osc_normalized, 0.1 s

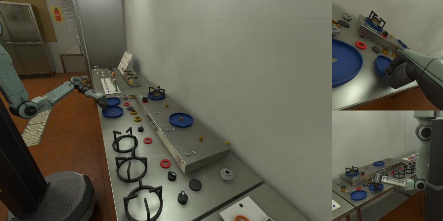R 448 257 39, 23 -9 -97, 90 -35 25, 0, tips 21 50 147, 26 66 150, 6 65 149, -16 71 144. Base. Camera 707 -839 603, 19 86 -48, 98 -19 4

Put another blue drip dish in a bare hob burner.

[0.081, -0.020, 0.083, 0.000, 0.000, 0.000, 1.00, 0.000, 0.000, 0.000, 0.000, 0.000, 0.000, 0.000, 0.000, 0.000, 0.000, 0.000, 0.000, 0.000, 0.000, 0.000]
